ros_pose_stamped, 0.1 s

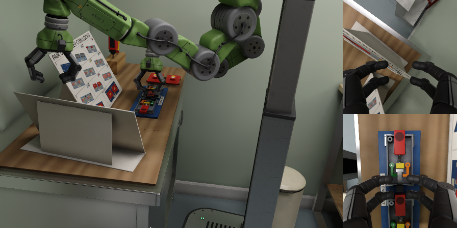R 411 27 62, -3 25 -97, 99 17 1, 25, tips 18 -20 131, 18 20 131, -18 20 131, -18 -20 130. L 522 558 265, 11 9 -99, 75 65 14, 45, tips 18 31 131, 18 -30 131, -18 -30 131, -18 29 130. Base. Camera -38 1408 621, 22 -88 -41, -96 -27 6
right_pose: {position: {x: 0.4115, y: 0.0268, z: 0.0624}, orientation: {x: -0.639, y: -0.759, z: -0.088, w: 0.095}}
right_gripper: {position: 0.0247}
right_thumb: {thumb_x: 0.0184, thumb_y: -0.0204, thumb_z: 0.1306}
right_index: {index_x: 0.0184, index_y: 0.0203, index_z: 0.1306}
right_middle: {middle_x: -0.0184, middle_y: 0.0203, middle_z: 0.1310}
right_ring: {ring_x: -0.0184, ring_y: -0.0204, ring_z: 0.1304}
left_pose: {position: {x: 0.5224, y: 0.5582, z: 0.2646}, orientation: {x: 0.413, y: 0.908, z: 0.063, w: 0.031}}
left_gripper: {position: 0.0448}
left_thumb: {thumb_x: 0.0184, thumb_y: 0.0306, thumb_z: 0.1311}
left_index: {index_x: 0.0184, index_y: -0.0302, index_z: 0.1306}
left_middle: {middle_x: -0.0184, middle_y: -0.0297, middle_z: 0.1307}
left_ring: {ring_x: -0.0184, ring_y: 0.0295, ring_z: 0.1304}
base: {forward: 0.0000, left: 0.0000, turn_left: 0.000}

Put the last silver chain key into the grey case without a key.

right_pose: {position: {x: 0.4114, y: 0.0270, z: 0.0701}, orientation: {x: -0.638, y: -0.759, z: -0.087, w: 0.095}}
right_gripper: {position: 0.0245}
right_thumb: {thumb_x: 0.0184, thumb_y: -0.0204, thumb_z: 0.1303}
right_index: {index_x: 0.0184, index_y: 0.0201, index_z: 0.1301}
right_middle: {middle_x: -0.0184, middle_y: 0.0203, middle_z: 0.1311}
right_ring: {ring_x: -0.0184, ring_y: -0.0206, ring_z: 0.1303}
left_pose: {position: {x: 0.5223, y: 0.5581, z: 0.2647}, orientation: {x: 0.413, y: 0.908, z: 0.062, w: 0.031}}
left_gripper: {position: 0.0446}
left_thumb: {thumb_x: 0.0184, thumb_y: 0.0300, thumb_z: 0.1311}
left_index: {index_x: 0.0184, index_y: -0.0300, index_z: 0.1306}
left_middle: {middle_x: -0.0184, middle_y: -0.0291, middle_z: 0.1299}
left_ring: {ring_x: -0.0184, ring_y: 0.0291, ring_z: 0.1304}
base: {forward: 0.0000, left: 0.0001, turn_left: 0.000}
